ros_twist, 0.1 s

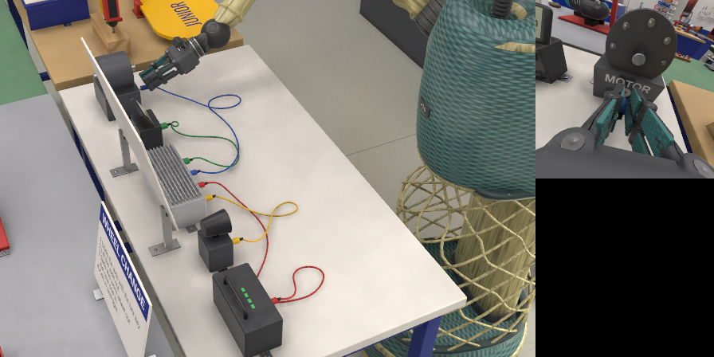R 865 -406 62, 88 21 -42, 23 -97 0, 13. Camera 966 1433 1313, -18 -72 -67, -97 23 2

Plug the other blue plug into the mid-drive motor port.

twist: {linear: {x: 0.023, y: 0.004, z: 0.001}, angular: {x: 0.00, y: 0.00, z: 0.00}}
gripper: {position: 0.000}
